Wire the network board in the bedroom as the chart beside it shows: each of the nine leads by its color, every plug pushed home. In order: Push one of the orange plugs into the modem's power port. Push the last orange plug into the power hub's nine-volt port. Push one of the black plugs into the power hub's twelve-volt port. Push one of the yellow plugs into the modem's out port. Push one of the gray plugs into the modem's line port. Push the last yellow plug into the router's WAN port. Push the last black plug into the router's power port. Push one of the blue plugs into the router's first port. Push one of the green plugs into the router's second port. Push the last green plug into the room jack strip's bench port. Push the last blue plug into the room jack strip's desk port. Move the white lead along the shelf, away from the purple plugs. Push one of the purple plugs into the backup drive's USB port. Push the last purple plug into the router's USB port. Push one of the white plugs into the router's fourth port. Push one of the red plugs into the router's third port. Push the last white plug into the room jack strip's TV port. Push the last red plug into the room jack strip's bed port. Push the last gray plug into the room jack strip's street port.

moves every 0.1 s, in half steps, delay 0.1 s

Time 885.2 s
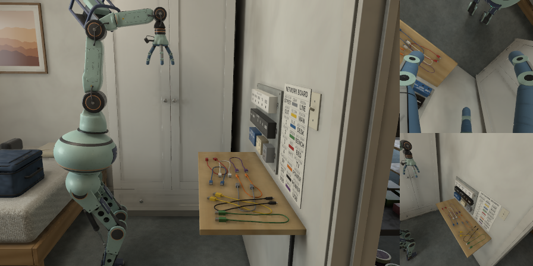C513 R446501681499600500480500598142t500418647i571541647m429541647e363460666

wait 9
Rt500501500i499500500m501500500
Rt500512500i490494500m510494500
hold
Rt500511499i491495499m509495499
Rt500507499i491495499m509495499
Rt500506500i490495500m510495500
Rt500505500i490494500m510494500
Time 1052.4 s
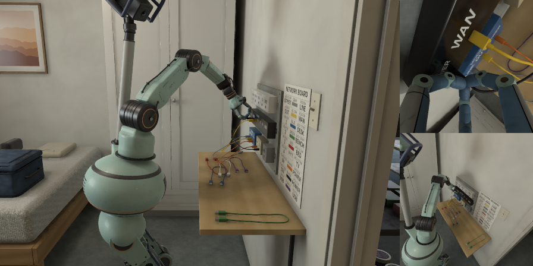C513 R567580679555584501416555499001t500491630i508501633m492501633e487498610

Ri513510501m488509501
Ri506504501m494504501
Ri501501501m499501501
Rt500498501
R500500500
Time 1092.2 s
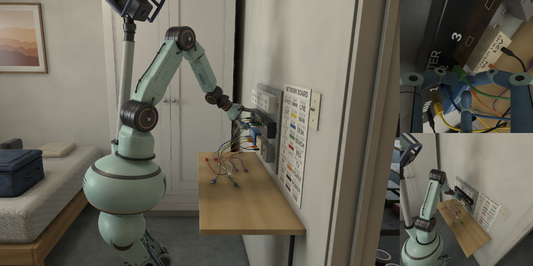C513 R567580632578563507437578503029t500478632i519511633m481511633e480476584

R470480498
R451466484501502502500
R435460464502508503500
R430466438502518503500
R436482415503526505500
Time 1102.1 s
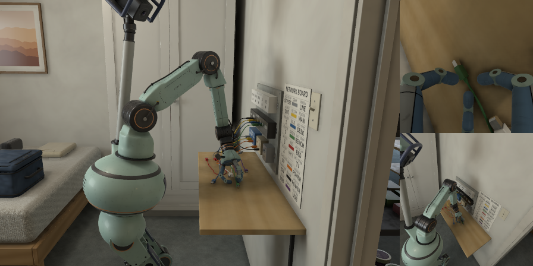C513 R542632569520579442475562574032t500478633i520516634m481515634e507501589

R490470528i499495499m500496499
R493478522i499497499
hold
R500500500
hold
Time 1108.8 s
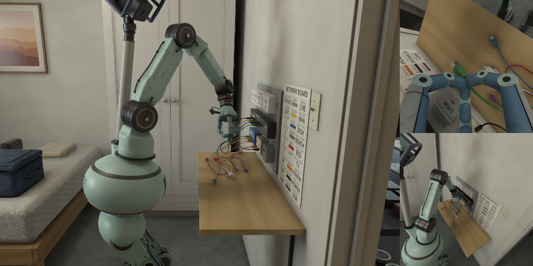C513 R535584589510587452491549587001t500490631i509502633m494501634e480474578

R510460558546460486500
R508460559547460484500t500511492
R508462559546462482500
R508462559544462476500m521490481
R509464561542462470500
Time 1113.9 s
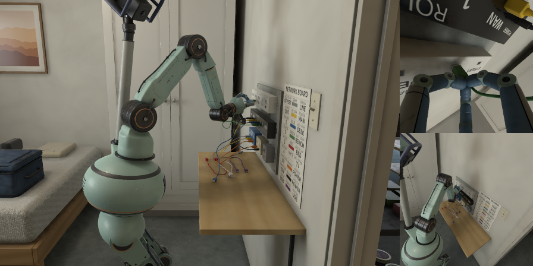C513 R567551654568483572427497568000t500491631i509502633m494502634e493485584

hold
hold
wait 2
R504502499
R497502499
R494502502
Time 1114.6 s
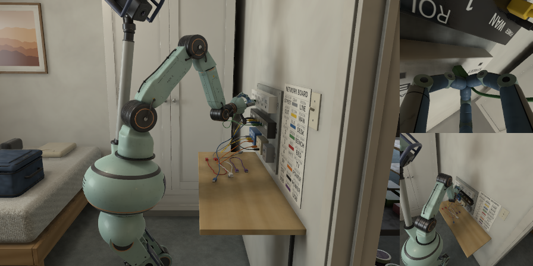C513 R568551654568483571427497569000t500491631i509502634m494502634e493485584

R491500501
Rt500511492
R493500500i479492482
hold
Rt500512491
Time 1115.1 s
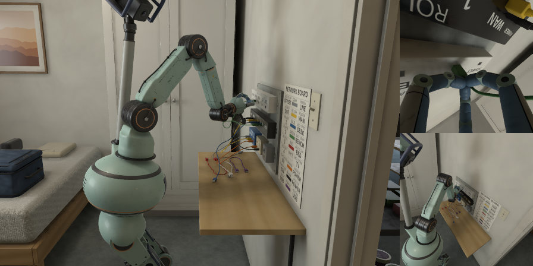C513 R567551654568483571428497569000t500490632i509501634m494501635e493484584

Ri480492482
Rt500507494i487496487m514494486
Rt500496498i500503494m499503494
Rt500489501i510509498m488510498
Rt500488502i512510500m486511499
Rt500491502i512511502m486510501
Ri505505501m494504500
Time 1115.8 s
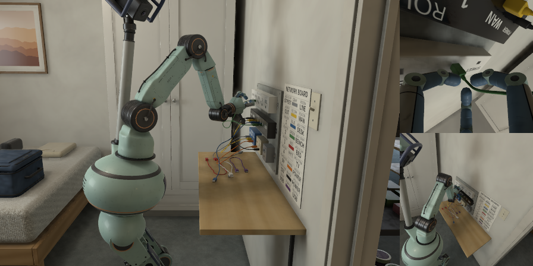C513 R566551654568483571427497569022t500480633i517508632m484509632e492484584

Ri501501500m498501500
Ri499499500
hold
R496502498
R478504486
R457506471499500503500
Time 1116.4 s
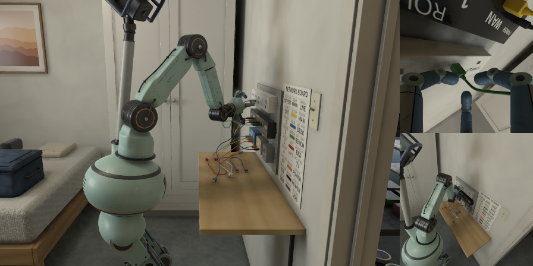C513 R566551654568483571427497569029t500478633i519511632m480511632e492484584

R432510463494496516500
R417516466485494532500
R414518478477492542500
R414522490474492548500
R422524491474494551500
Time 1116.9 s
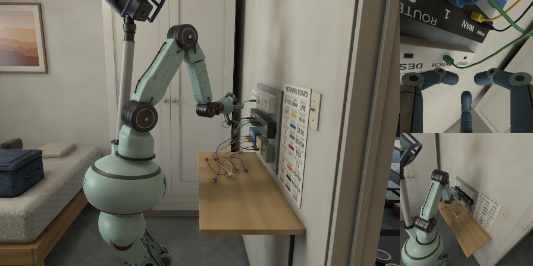C513 R548555647567504574426489567029t500478633i519511632m480511632e480473576

R430526491474494551500
R437532484471498550500
R442542478468504550500
R452552467467510551500
R465558461464516548500
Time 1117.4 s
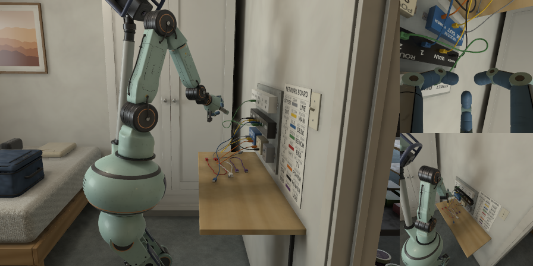C513 R529565643553550568435473571029t500478633i519511632m480511632e460463563

R480546466473514535500
R490530478483510521500
R496524483486510514500
R495524482486510514500
R495522482487508513500
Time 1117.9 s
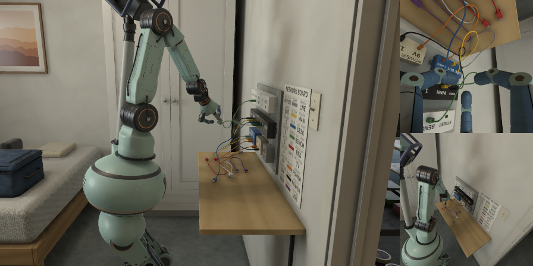C513 R523576634542576549452473583029t500478633i519511632m480511632e458463561

R493522483487508513500
R493536471481514518500
R491556451468526528500
R492568438461532531500
R490572435455532530500
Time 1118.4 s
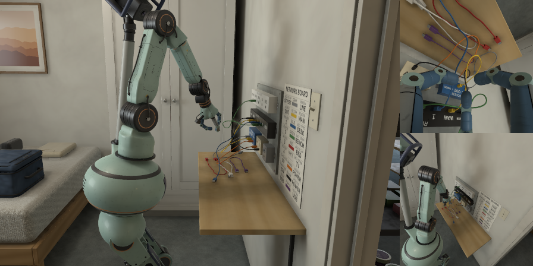C513 R520586625532590529468481593029t500478633i519511632m480511632e461464565

R491576432454532528500
R494578430452534525500
R500580431449534521500
R504582430448534520500
R508584432451534516500
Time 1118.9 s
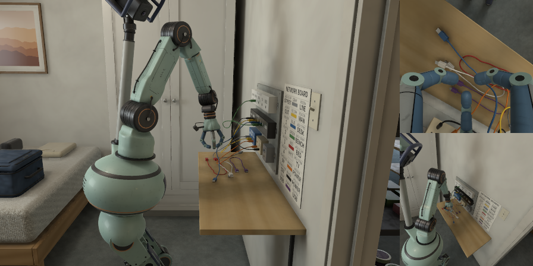C513 R518607605510598481499519598029t500478633i519511632m480511632e478474581

R514586433454534514500
R515572447464530512500
R512554461475524509500
R507530478486514504500
R503512493
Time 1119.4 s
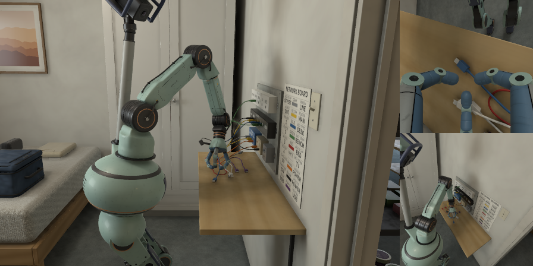C513 R520626589487584447520554582029t500478633i519511632m480511632e499496594

hold
hold
R499502498
R496510486500504500500
R495522474500506500500
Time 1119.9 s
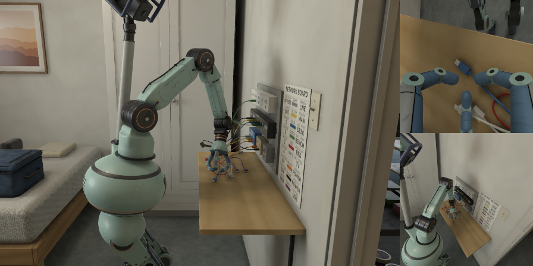C513 R521628588486583446521556580029t500478633i519511632m480511632e501498594

R496530476500504500500
R496534483500502500500
R496528491
R499520496
Rm501500500
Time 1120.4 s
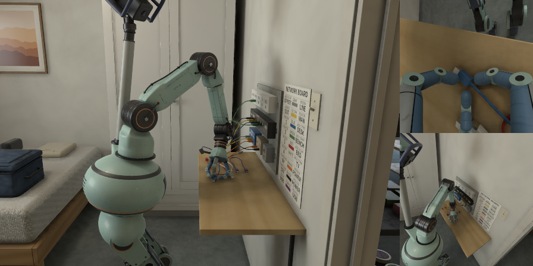C513 R519635583484583446524556579029t500478633i519511632m480511632e505502594

R499506498
Ri500502501m501501501
hold
Rm501502502
Rt500505500i496500501m504500501
R500506500m504499501
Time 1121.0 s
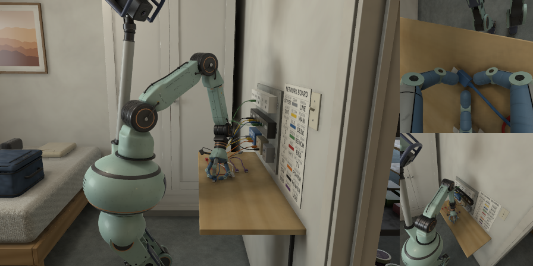C513 R519636583484583447524555580027t500478633i519509632m481510632e505502594

R498508501t500505500i496499501m504499501
R499508503t500504500i495499500m505499500
R501508502t500504500i495500500m505499500
R501510502t500501500i495500500m505500500
R502510503t500499500i495500500m505500500
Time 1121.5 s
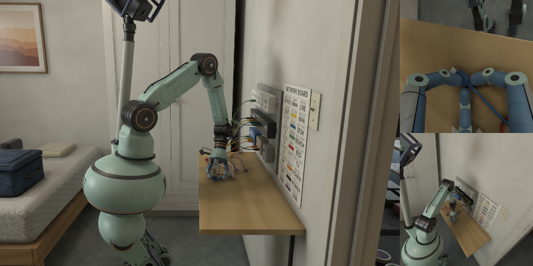C513 R519636583484583447524556580016t500484633i515506632m486506632e505503595

Ri495500500m505499500
R501510502i495500501m505500501
Ri499503500m501502500
R500508500t500505498i495501497m505501497
R500504500
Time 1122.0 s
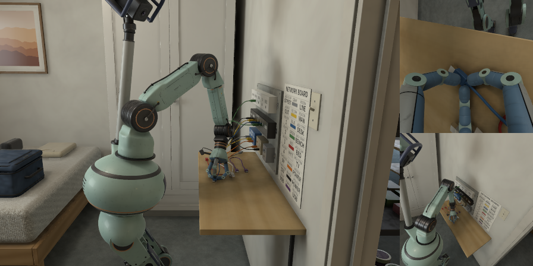C513 R520636584484583447524556580013t500481633i513503632m489503633e505503595

R500496500
R500482500t500503499
R499468498t500502499i496499498m504499498
R499460498t500502499i495499498m504498498
R500458500t500503499i495498498m505498498
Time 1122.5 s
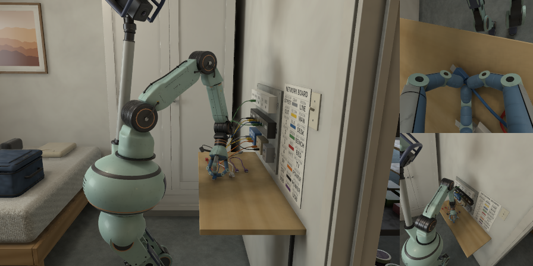C513 R520631584484583446524556579007t500486631i510504631m492504631e503501594

R500468500t500503499i494498497m506497497
R500480500t500503499i493497496m507497496
R500490500t500503499i492497495m508497495
Rt500503499i491497495m509497495
Rt500503499i490497494m510497494
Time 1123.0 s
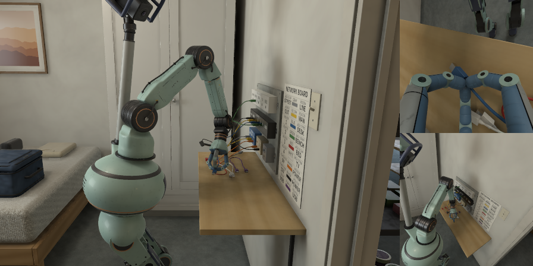C513 R520625584484583446524556579002t500490629i509503631m492502631e500495592

Rt500504499i489496494m511496493
R501496502t500504498i488496492m512496492
R499474506t500505497i487495491m513495491
R497444514t500506497i486495490m514494490
R494412521m514494489
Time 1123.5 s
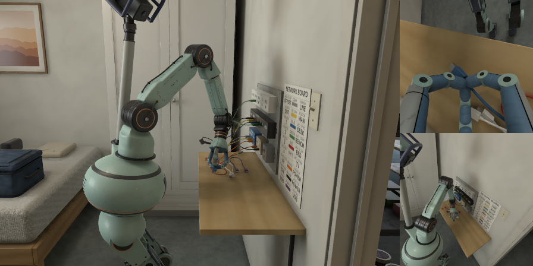C513 R519621585484583446524556579001t500491630i509502632m492502632e499494591

R492390527t500507496i485494489m515494488
R493380529t500508495i484494487m516493487
R494380530500496500500i483493487m517492487
R499394539500478500500t500509494i483493486m518492485
R507412546500458500500i482492485
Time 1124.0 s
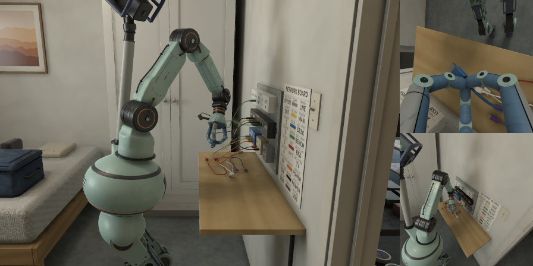C513 R518591592487584447521555581001t500492630i508502633m493502633e484478584

R510434551497444499500t500510493i481492484m519491483
R515444555497436499500
R516450557497434499500
R518450556498434497500
R520450559498436497500m520491483
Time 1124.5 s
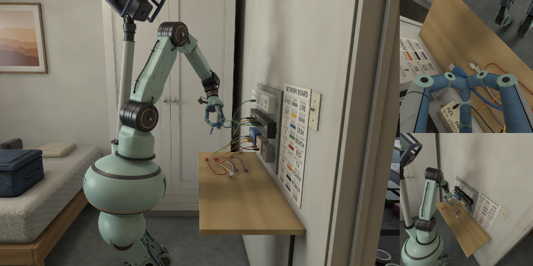C513 R522574607517583447476556579000t500492631i508502633m493502633e472472582

R523450559498436497500
R528450561496434498500i481491483
R531450558495434496500
R540454553497436495500t500511493
R549454549496434493500
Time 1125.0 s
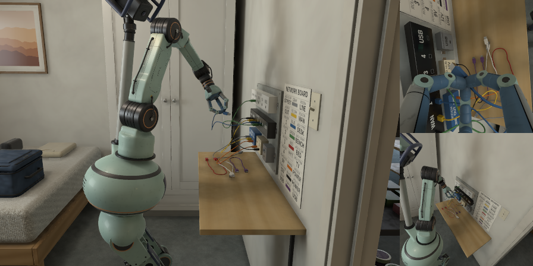C513 R531561623547581464437559550000t500492631i508502633m493502633e465468579

R563460540493434493500
R572470529490436492500
R586480522488438493500
R589486515490444492500
R578494509493464493500
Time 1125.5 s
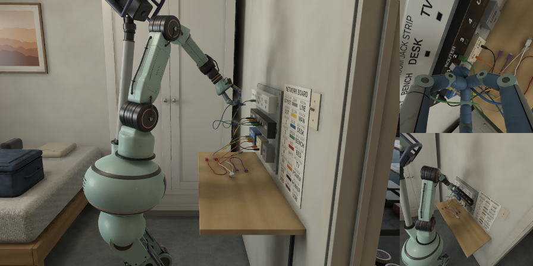C513 R551552633564576491424565502000t500492631i508503634m493503634e464467574

R557498503497484495500
R531500499
R511500498502498499500
hold
hold
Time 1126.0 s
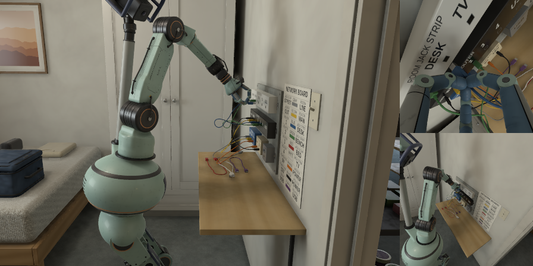C513 R561552634567574498426566491000t500492631i508503634m493503634e468468575

hold
hold
hold
R506498501
R510496501499500503500
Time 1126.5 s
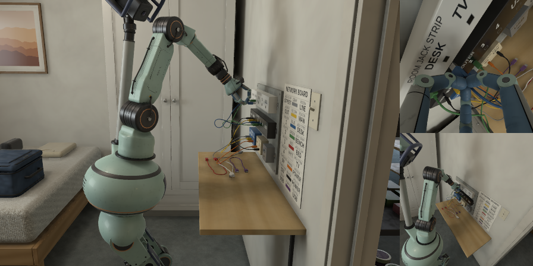C513 R561552634567574498426567491000t500492631i508503634m493503634e468468574

R513496501
R513498501499498503500
R509498499
R507498500
R507500500
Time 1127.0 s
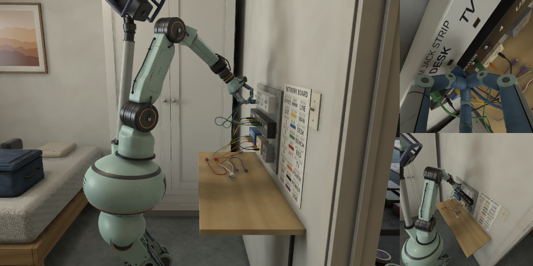C513 R564551634565576498425565490000t500492631i508503634m493503634e469468575

R507502500
R506500498
R504500499
R503500501
hold
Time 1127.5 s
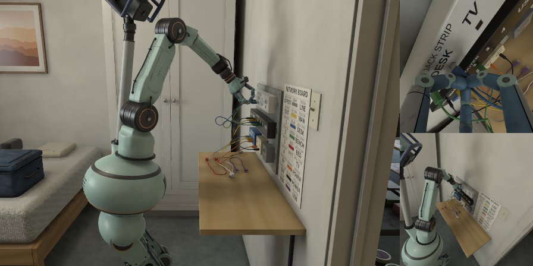C513 R565551634565576498425565490000t500492631i508503634m493503634e470469576

hold
R504500499
R507500500
R511500502
R516500502
R517500501
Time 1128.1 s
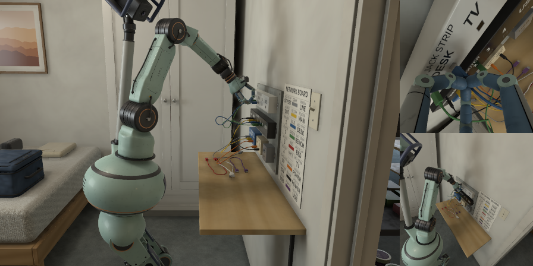C513 R566551634565576498425565490000t500493631i508503634m493503634e471469576

R516500499
R519500500
R522502500t500510492i480490482m520489482
hold
hold
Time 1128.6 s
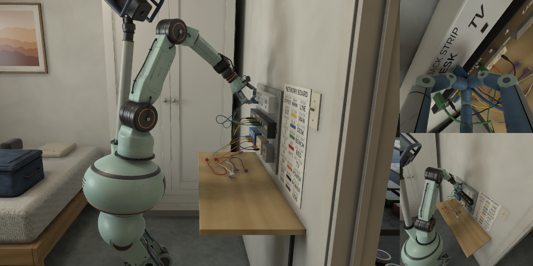C513 R568550634565576498425565490000t500494631i508504634m493504634e472470577

R512500499
hold
hold
R504502499
R497502499
R494502499
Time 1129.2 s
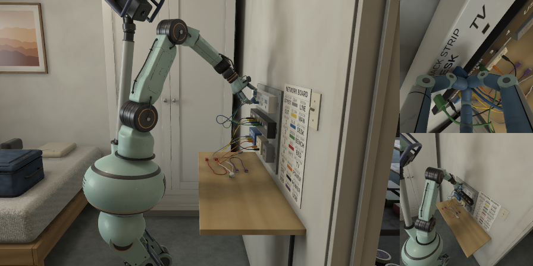C513 R568551634565576499425565490000t500494631i508504634m493504634e472470577

R492502498
R493502500
hold
hold
hold
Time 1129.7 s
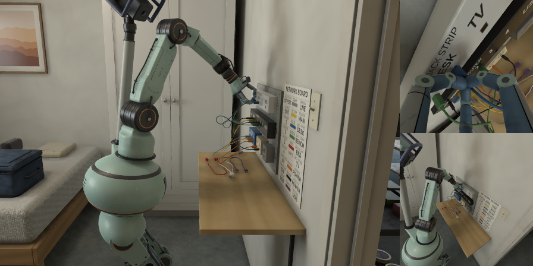C513 R568551634566575499425565490000t500493631i508502634m493503634e471470576

hold
Rt500509493i482492484m518491484
Rt500500497i493498492m507497492
Rt500489500i506506497m493505497
Rt500486502i511509499m488509499
Ri512511500m486511500
R497500499t500494501i509506501m491506501
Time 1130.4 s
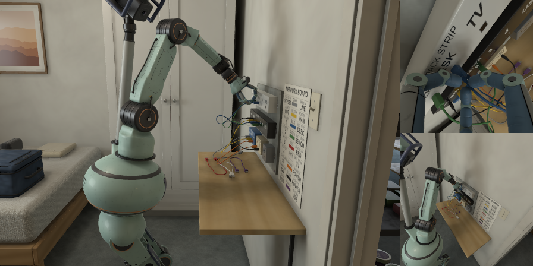C513 R567551634566576499425565490018t500481632i514508632m486508632e471469576

Ri503502501m497502501
hold
hold
hold
R488492501
R469478501
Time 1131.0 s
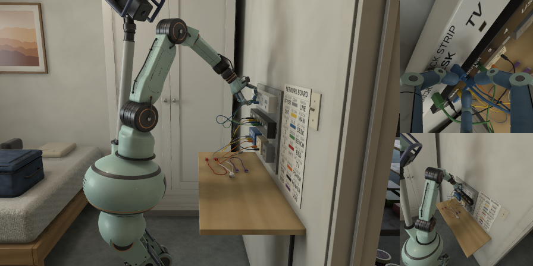C513 R567551634565576498425565490029t500478632i519512633m481511633e471469576

R448466491499496498500
R431460471498490497500
R430472453497482495500
R441494436496472493500
R454522430493464493500
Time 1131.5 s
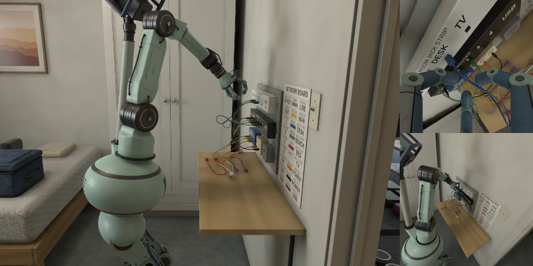C513 R552543627568573504429568481029t500478632i519511633m481511633e460463565

R463546433494456494500
R471564442494452499500
R480572451498452504500
R486580457502454506500
R490584459503454505500
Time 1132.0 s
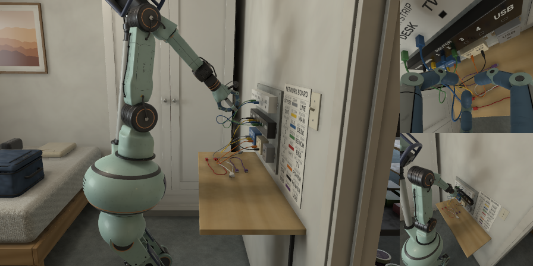C513 R543558612563572530444568452029t500478632i519511633m481511633e447460552

R490590459503452505500
R488592457503450505500
R486592454502444503500
R484584453501440504500
R481580450500438507500
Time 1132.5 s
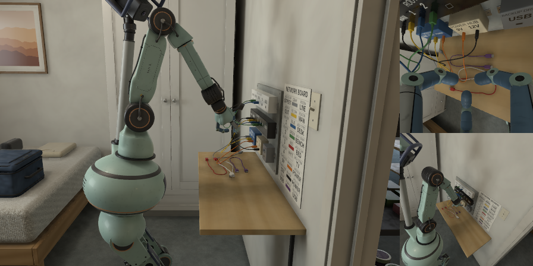C513 R539582601539573556470568433029t500478632i519511633m481511633e463463557

R480574448501440509500
R481568450503442508500
R481566450504442509500
R484554458504452509500
R489538469502466506500
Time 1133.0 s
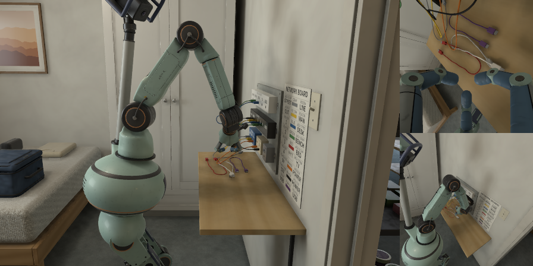C513 R533601588498573569505569428029t500478632i519511633m481511633e492476551

R492522481499480503500
hold
R500502500500498500500
hold
hold
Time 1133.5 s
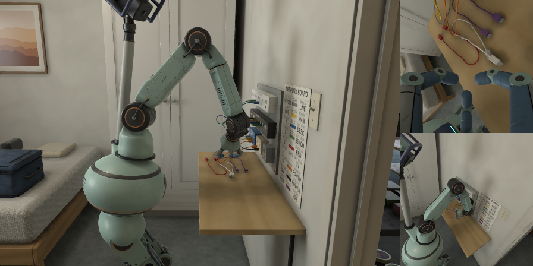C513 R531605584488572568513569429029t500478632i519511633m481511633e499482549

Rt500498503i502501502m498501502
Rt500485511i513507510m487507510
Rt500466516i532518516m468518516
Rt500451512i544525512m456526512
Rt500456503i539523503m461523503
Rt500473498
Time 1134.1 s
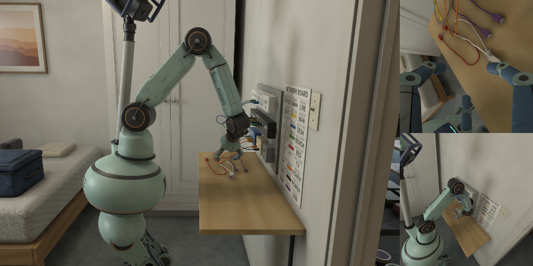C513 R531605584488572568513569429093t500445649i547527649m453527649e499482549

hold
hold
hold
Rt500501500i496497501m504498501
Rt500518506i486492505m514492505
Rt500520506i486492504
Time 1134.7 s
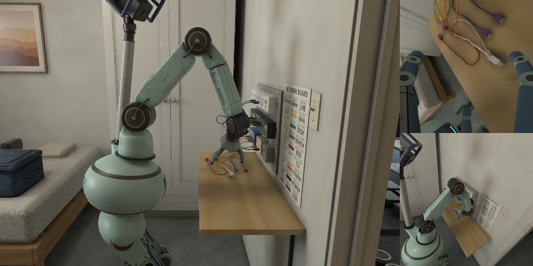C513 R531605584488572568513569429142t500419647i570541647m430541647e499482549

Rt500520506i486492504m514492504
Rt500518503i486492503m514492503
Rt500513502i486492502m514492502
Rt500509500i486492501m514491501
Rt500506499i486492500m514492500
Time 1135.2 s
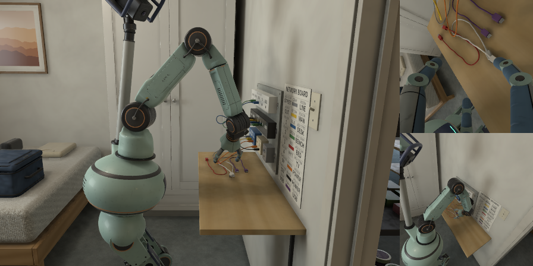C513 R531605584488572568513569429094t500448655i549528652m451529653e499482549

Rt500505499i486492499m514492499
Rt500508499i488492499m512493499
Rt500509498i491494498m509495498
Rt500509498i493496498m506496498
R502502499t500519494i489494495m511493495
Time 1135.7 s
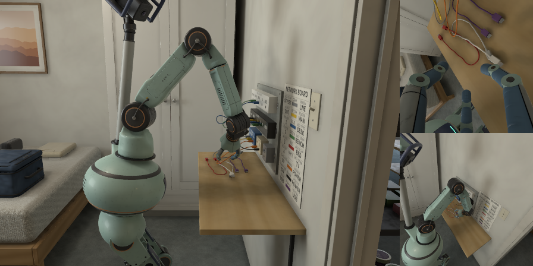C513 R531605584488572568513569429058t500459653i530517651m470518652e499482549

R512518499
R522538500m507496497
R534560501t500504498
R540572500
R536560500
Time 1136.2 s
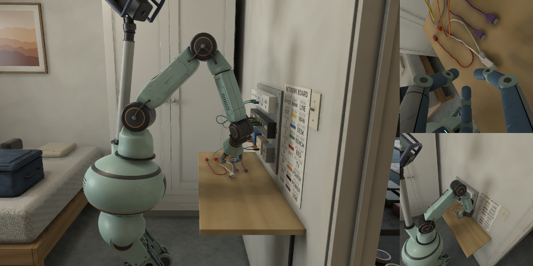C513 R536612585487572568512570429029t500477647i519511647m481511647e506489548

R527540501
R514520500
hold
hold
hold
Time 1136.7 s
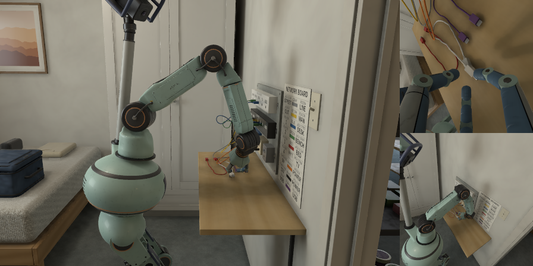C513 R542622584487572568513570429028t500478647i519511647m481511647e514497548

R500508514500496500500
R499518527500492500500
R498526526
R498530518
R497526509
